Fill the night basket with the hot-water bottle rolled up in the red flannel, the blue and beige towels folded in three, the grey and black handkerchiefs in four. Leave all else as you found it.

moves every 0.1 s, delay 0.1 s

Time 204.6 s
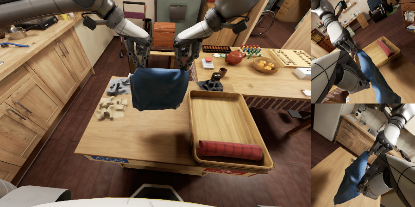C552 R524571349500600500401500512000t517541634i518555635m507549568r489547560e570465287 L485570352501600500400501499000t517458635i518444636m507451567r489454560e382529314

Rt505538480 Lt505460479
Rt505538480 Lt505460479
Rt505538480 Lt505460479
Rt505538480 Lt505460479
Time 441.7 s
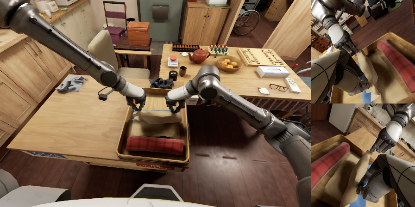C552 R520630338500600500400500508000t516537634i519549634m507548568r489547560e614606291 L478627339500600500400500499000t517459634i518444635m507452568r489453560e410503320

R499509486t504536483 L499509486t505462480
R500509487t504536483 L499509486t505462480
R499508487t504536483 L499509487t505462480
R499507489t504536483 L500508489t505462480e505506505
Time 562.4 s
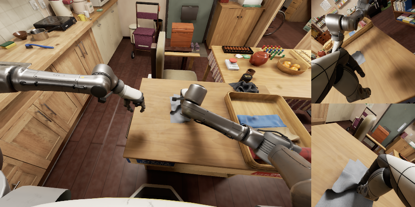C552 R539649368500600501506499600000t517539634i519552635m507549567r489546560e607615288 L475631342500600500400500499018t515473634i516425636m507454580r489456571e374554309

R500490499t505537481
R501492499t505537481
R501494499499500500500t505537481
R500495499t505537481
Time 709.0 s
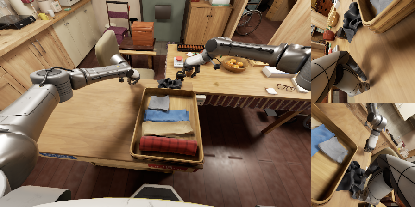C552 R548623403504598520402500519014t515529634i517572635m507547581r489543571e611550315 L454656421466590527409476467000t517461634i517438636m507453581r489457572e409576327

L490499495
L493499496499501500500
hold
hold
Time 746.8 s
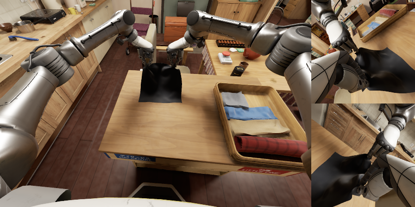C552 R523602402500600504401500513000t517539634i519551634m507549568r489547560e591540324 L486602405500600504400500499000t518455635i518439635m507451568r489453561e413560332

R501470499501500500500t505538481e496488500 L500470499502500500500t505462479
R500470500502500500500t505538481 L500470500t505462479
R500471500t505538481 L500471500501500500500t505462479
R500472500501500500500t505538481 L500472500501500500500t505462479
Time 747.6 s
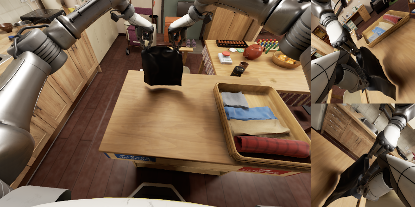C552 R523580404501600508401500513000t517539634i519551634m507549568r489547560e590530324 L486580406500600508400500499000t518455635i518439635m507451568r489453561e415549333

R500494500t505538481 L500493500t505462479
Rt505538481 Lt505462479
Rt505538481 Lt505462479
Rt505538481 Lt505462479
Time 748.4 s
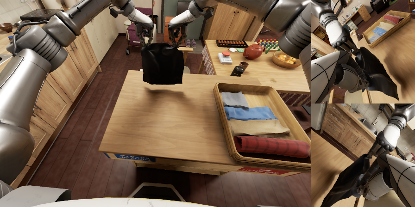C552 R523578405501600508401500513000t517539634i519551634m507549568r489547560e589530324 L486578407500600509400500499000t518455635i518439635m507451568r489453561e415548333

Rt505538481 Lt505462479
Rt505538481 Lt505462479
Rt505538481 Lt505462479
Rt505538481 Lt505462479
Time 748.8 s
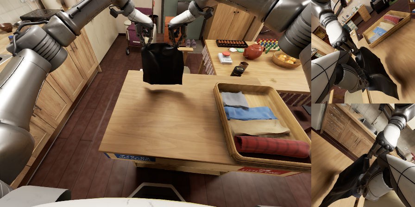C552 R523578405501600508401500513000t517539634i519551634m507549568r489547560e589530324 L486578407500600509400500499000t518455635i518439635m507451568r489453561e415548333

Rt505538481 Lt505462479
Rt505538481 Lt505462479
Rt505538481 Lt505462479
Rt505538481 Lt505462479
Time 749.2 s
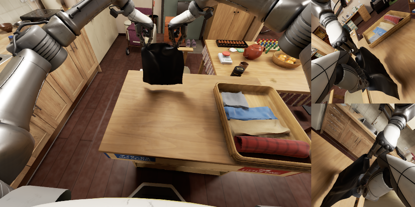C552 R523578405501600508401500513000t517539634i519551634m507549568r489547560e590530324 L486578407500600509400500499000t518455635i518439635m507451568r489453561e415548333

Rt505538481 Lt505462479
Rt505538481 Lt505462479
Rt505538481 Lt505462479
Rt505538481 Lt505462479
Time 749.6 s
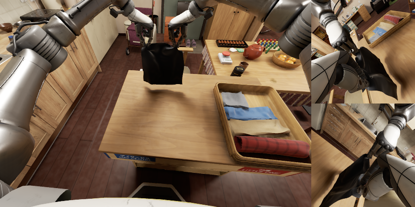C552 R523578405501600508401500513000t517539634i519551634m507549568r489547560e590530324 L486578407500600509400500499000t518455635i518439635m507451568r489453561e415548333

Rt505538481 Lt505462479
Rt505538481 Lt505462479
Rt505538481 Lt505462479
Rt505538481 Lt505462479
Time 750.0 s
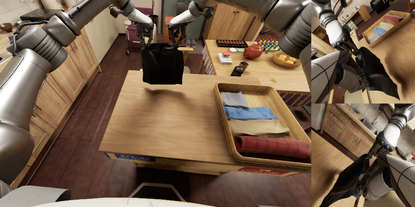C552 R523578405501600508401500513000t517539634i519551634m507549568r489547560e590530324 L486578407500600509400500499000t518455635i518439635m507451568r489453561e415548333

Rt505538481 Lt505462479
Rt505538481 Lt505462479
Rt505538481 Lt505462479
Rt505538481 Lt505462479
Rt505538481 Lt505462479
Rt505538481 Lt505462479
R501501497501500499500t505538481 L500501497501500500500t505462479
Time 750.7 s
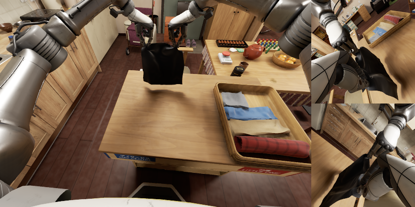C552 R523578405501600508401500513000t517539634i519551634m507549568r489547560e590530324 L486578407500600509400500499000t518455635i518439635m507451568r489453561e415548333

R501504495503500499500t505538481 L499504496502500500500t505462479
R501507492504500500500t505538481e509500497 L498507493503500500500t505462479
R502510490504500500500t505538481 L498509490503500500500t505462479
R501511487503500499500t505538481 L498511487503500500500t505462479
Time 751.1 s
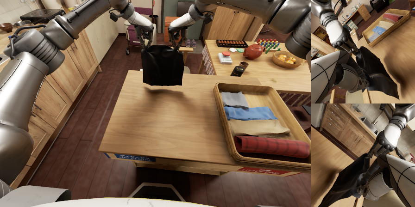C552 R523581403502599513401500513000t517539634i519551634m507549568r489547560e595529321 L485581405500599512400500498000t518455635i518439635m507451568r489453561e411551332

R500512484503500499500t505538481 L498511484503500500500t505462479
R500510481503500500500t505538481 L498511481503500500500t505462479
R499509478502500500500t505538481 L499509479503500500500t505462479e484508493
R499508478501500500500t505538481 L499508479t505462479e485505493
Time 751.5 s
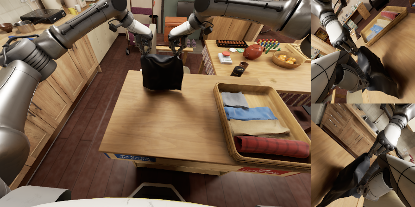C552 R523586395503599517401500513000t517539634i519551634m507549568r489547560e602529318 L485586398500599517400500498000t518455635i518439635m507451568r489453561e402555328

R499508479501500500500t505538481 L499508479t505462479
R499507480t505538481 L499507479t505462479
R499506479t505538481 L498506479t505462479
R498507478t505538481e507497495 L498506479t505462479
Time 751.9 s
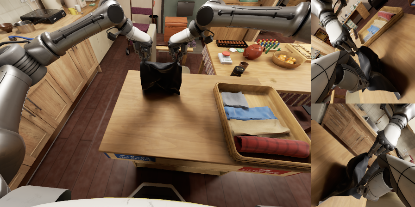C552 R523590387503598518401500513000t517539634i519551634m507549568r489547560e608528315 L484589389500598518400500498000t518455635i518439635m507451568r489453561e396557325

R499506478t505538481 L499506479t505462479
R499506479t505538481 L499507479t505462479
R499507479t505538481 L499507479t505462479
R499508479t505538481 L499507479t505462479
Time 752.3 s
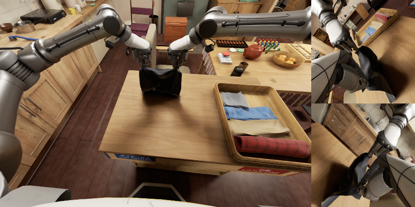C552 R522593378503598518401500513000t517539634i519551634m507549568r489547560e612527312 L483593380500598518400500498000t518455635i518439635m507451568r489453561e391560322

R499508479t505538481 L499507479t505462479
R498508479t505538481 L498508480t505462479
R498508480t505538481e504500497 L499509480t505462479
R499509480t505538481e504500497 L499510480t505462479
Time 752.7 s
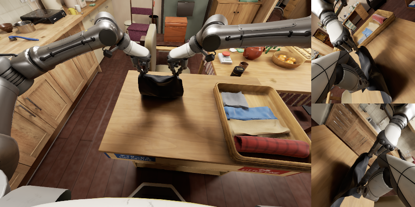C552 R522597370503598518401500513000t517539634i519551634m507549568r489547560e615526309 L483597372500598518400500498000t518455635i518439635m507451568r489453561e386562318

R499510480t505538481e505502497 L499510480t505462479
R499511481t505538481 L499510481t505462479
R499512482499500500500t505538481 L499511481t505462479
R499512482t505538481 L499512483499500500500t505462479
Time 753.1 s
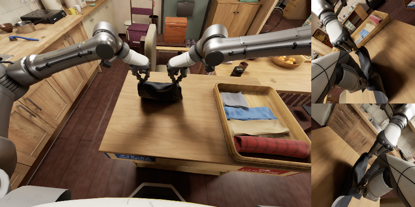C552 R521602362503598518401500513000t517539634i519551634m507549568r489547560e618528308 L483602364500598517400500498000t518455635i518439635m507451568r489453561e382565315

R499512484498500501500t505538481 L499512484498500500500t505462479
R499511486t505538481 L499510486498500500500t505462479
R499509488499500500500t505538481 L500509488t505462479
R500507490499500500500t505538481 L500507491499500500500t505462479
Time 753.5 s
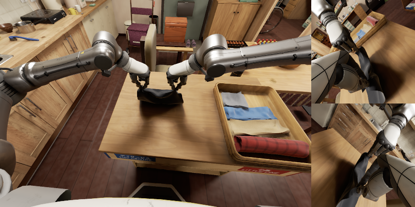C552 R521607356502599516401500513000t517539634i519551634m507549568r489547560e619531307 L482607358500599515400500498000t518455635i518439635m507451568r489453561e380568313

R500506493499500500500t505538481 L500505493t505462479
R500503495t505538481 L500503495499500500500t505462479
Rt505538481 Lt505462479
Rt505538481 Lt505462479
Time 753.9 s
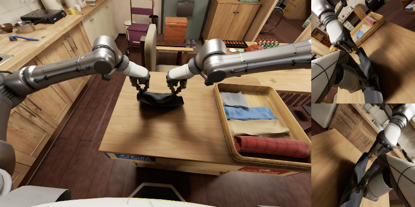C552 R521609354502599515401500513000t517539634i519551634m507549568r489547560e620532307 L482608356500599514400500498000t518455635i518439635m507451568r489453561e380569312

Rt505538481 Lt505462479
Rt505538481 Lt505462479
Rt505538481 Lt505462479
Rt505538481 Lt505462479
R500500500t505538481 L500499500t505462479
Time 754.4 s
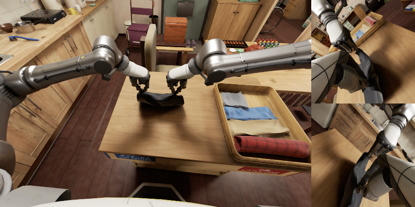C552 R521608354502599515401500513000t517539634i519551634m507549568r489547560e620532307 L482608356500599514400500498000t518455635i518439635m507451568r489453561e380569312

Rt505538481 Lt505462479
Rt505538481 Lt505462479
Rt505538481 Lt505462479
Rt505538481 Lt505462479
Rt505538481 Lt505462479
R500499498t505538481 Lt505462479
R501501496t505538481 L501501498t505462479
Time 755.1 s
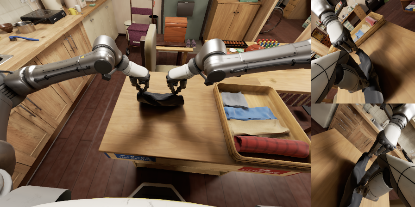C552 R521609355502599515401500513000t517539634i519551634m507549568r489547560e620532307 L482608357500599514400500498000t518455635i518439635m507451568r489453561e380569312

R502503494499500500500t505538481 L502503496t505462479
R503505493498500500500t505538481 L502506495499501500500t505462479
R504507492498500500500t505538481 L503508494t505462479
R505510491498499500500t505538481 L504510494498500500500t505462479
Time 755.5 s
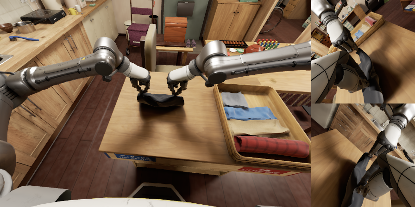C552 R522611352502599513401500513000t517539634i519551634m507549568r489547560e621533307 L483611355500599513400500499000t518455635i518439635m507451568r489453561e380571312

R505512491497499500500t505538481 L504512494497500500500t505462479
R504513493496500500500t505538481e500503501 L504514495497500501500t505462479
R503514495496500499500t505538481e496503504 L504515496496500502500t505462479
R503514499495500497500t505538481 L504514499495500504500t505462479
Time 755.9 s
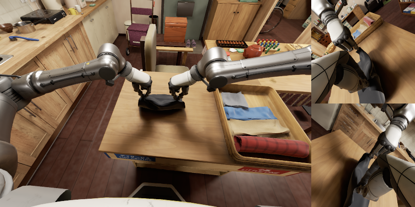C552 R524616349502600508401501512000t517539634i519551634m507549568r489547560e621535307 L485616353499600509400499499000t518455635i518439635m507451568r489453561e382574313

R502513504494500495500t505538481 L504512503495500506500t505462479
R501509509494500493500t505538481 L504508509496500507500t505462479
R501506513496501493500t505538481 L503505513497500507500t505462479
R500505515498501493500t505538481 L503505514498499507500t505462479
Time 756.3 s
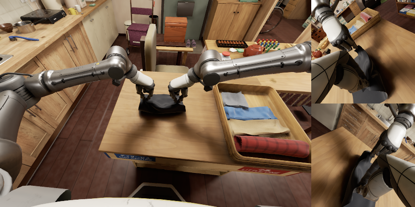C552 R525621352510600500401510512000t517539634i519551634m507549568r489547560e615535311 L486621356490600501400490499000t518455635i518439635m507451568r489453561e389573318

R501506514498500493500t505538481 L503506514500499507500t505462479
R501506513499500494500t505538481 L502507514500500506500t505462479
R500507513500500494500t505538481 L502507513500500505500t505462479
R500508513500500494500t505538481 L502508513501500505500t505462479
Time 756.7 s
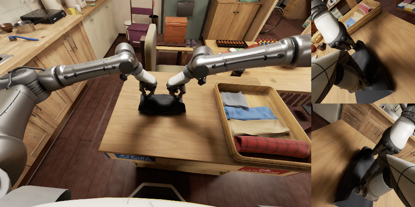C552 R526624358519598497403519512000t517539634i519551634m507549568r489547560e608536316 L486625362481598499402481499000t518455635i518439635m507451568r489453561e396573322

R500509513500500495500t505538481 L503508513501500505500t505462479
R500510512500500495500t505538481e483504510 L502509512500500506500t505462479
R500510511500500495500t505538481 L502510511501500505500t505462479
R500510511500500495500t505538481 L502510511501500505500t505462479
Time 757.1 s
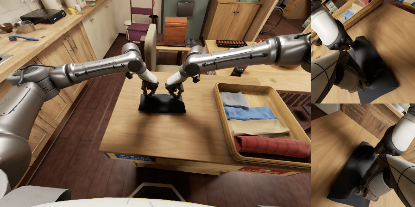C552 R526629364527596496404527512000t517538634i519551634m507549568r489547560e602537320 L487629368473596499404473499000t518455635i518439635m507451568r489453561e402573326

R500511510500500495500t505538481 L501511510501500505500t505462479
R500512509500500495500t505538481 L501511509501500504500t505462479
R500511508500500496500t505538481 L502512507500500504500t505462479
R500510505500500497500t505538481 L501511505500500504500t505462479
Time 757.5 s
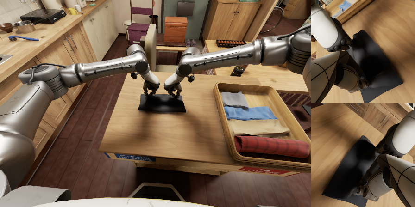C552 R526634369533594495407534512000t517538634i519551634m507549568r489547560e596541323 L487634373467594500406467499000t518455635i518439635m507451568r489453561e408574328

R500509502500500497500t505538481 L501508503t505462479
R500507501t505538481 L500506501501500502500t505462479
R500504500501500498500t505538481 L500504500t505462479
Rt505538481 Lt505462479
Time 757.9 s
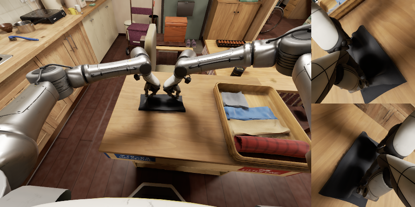C552 R526638370537593495408537512000t517538634i519551634m507549568r489547560e593543324 L487638374463593500407463499000t518455635i518439635m507451568r489453561e411575328

Rt505538481 L500500499t505462479
R500499499t505538481 Lt505462479
Rt505538481 Lt505462479
R500499499500499501500t505538481 Lt505462479
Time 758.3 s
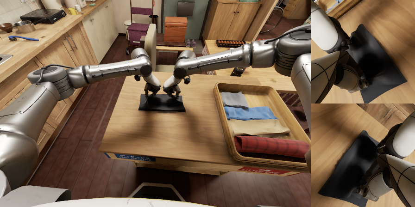C552 R526638371538593495408538512000t517538634i519551634m507549568r489547560e593542324 L488638374463593500407463499000t518455635i518439635m507451568r489453561e411575328

R500500499500500502500t505538481 L499499499500500498500t505462479
R500500500500500504500t505538481 L499499500500500496500t505462479e497500499
R500500500501500506500t505538481 L499500500500500494500t505462479
R500500500501500508500t505538481 L498500500500500492500t505462479
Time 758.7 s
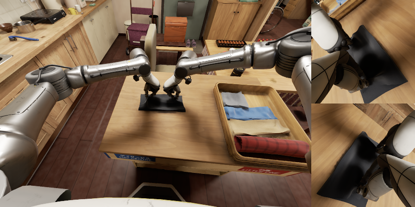C552 R526639371532595496406532512000t517538634i519551634m507549568r489547560e596544323 L488638375468595500405468499000t518455635i518439635m507451568r489453561e408575327

R500500500502500510500t505538481 L497500500500500490500t505462479
R500501500502500511500t505538481e514512494 L498500500500500489500t505462479
R501501500502500512500t505538481 L497501500500500489500t505462479
R501501499501500512500t505538481 L497500500500500488500t505462479
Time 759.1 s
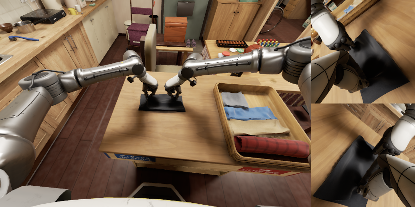C552 R525640372516599498402517512000t517538634i519551634m507549568r489547560e602548320 L487639375483599500401483499000t518455635i518439635m507451568r489453561e402579324

R502501499501500512500t505538481 L498501499500500488500t505462479
R502501499502500512500t505538481 L497501499500500489500t505462479
R503501498502500511500t505539481 L498501499500500489500t505462479
R502501498501500510500t505539481 L498502499500500489500t505462479
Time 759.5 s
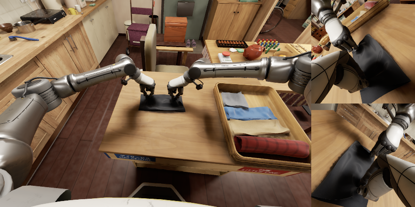C552 R525640372499600500401499512000t516538634i519551634m507549568r489547560e610555316 L487640375500600500400500499000t518455635i518439635m507451568r489453561e397584319

R502501498501500509500t505539481 L498502499500500491500t505462479
R501501499501500508500t505539481 L498501500500500493500t505462479
R501501499500500506500t505539481 L499500499500500494500t505462479
R501500499500500504500t505539481e501507498 L499500499500500496500t505462479
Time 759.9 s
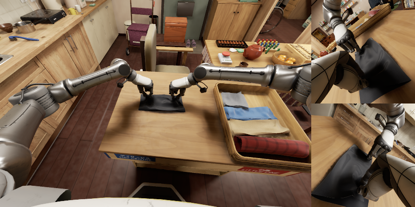C552 R525640372487599501402487512000t516538634i519551634m507549568r489547560e614561313 L487641376512599500401512499000t518455635i518439635m507451568r489453561e394587316

Rt505539481 Lt505462479
R500501499t505539481 Lt505462479
Rt505539481 Lt505462479
Rt505539481 Lt505462479
R500499499t505539481 Lt505462479
Rt505539481 Lt505462479
Rt505539481 Lt505462479
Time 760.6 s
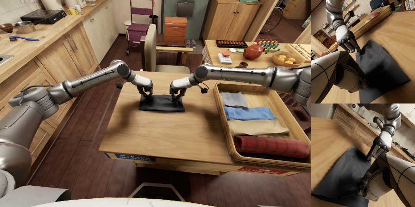C552 R526641372486599501402486512000t516538634i519551634m507549568r489547560e614561312 L487641375513599500401513499000t518455635i518439635m507451568r489453561e394588315

Rt505539481 Lt505462479
Rt505539482i508465478 L500500499t505462480i507535481
Rt503530487i505475485m500499502r500499502 Lt503472486i505527487m500500502r500501502
Rt501511496i501499498m500499506r500499505 Lt500494496i501508496m500500505r500502506
Rt499495499i498517501m500499511r500496508 Lt498512499i499492500m500501510r500501507
Rt499492500i497519501m500499510r500497507 Lt498515500i499489501m500501506r500501506
Rt498489501i497518501r500499506 Lt497516501i498487502r500501505
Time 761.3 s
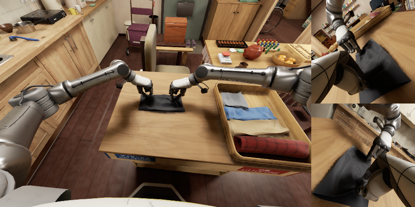C552 R526641372486599501402486512000t517538633i518560635m507547576r489543567e614561312 L487641375513599500401513499000t517459633i517437634m507452575r489455567e394588315

Rt499494501i499507500 Lt498514501i499495501m500500502
Lt498511501r500501502
Ri500499500 Lm500500502
R500501499 Lm500500502
